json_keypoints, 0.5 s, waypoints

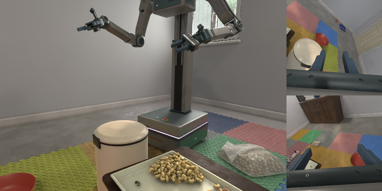R 718 -179 950, 85 40 -32, 36 -91 -19, 110. L 434 285 811, 83 -44 -34, -17 -78 60, 40. Camera 1281 846 725, -71 -68 -18, -69 72 0
{"right": {"points": [615.4, -227.4, 988.6, 694.7, -119.5, 962.3, 741.3, -238.2, 937.0]}, "left": {"points": [334.5, 338.7, 851.7, 428.7, 262.0, 828.7, 438.9, 308.7, 792.5]}}

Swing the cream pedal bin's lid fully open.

{"right": {"points": [596.1, -297.9, 995.4, 679.1, -197.9, 953.7, 722.7, -320.2, 949.5]}, "left": {"points": [404.6, 259.0, 835.3, 511.1, 199.7, 814.1, 495.8, 221.7, 760.5]}}
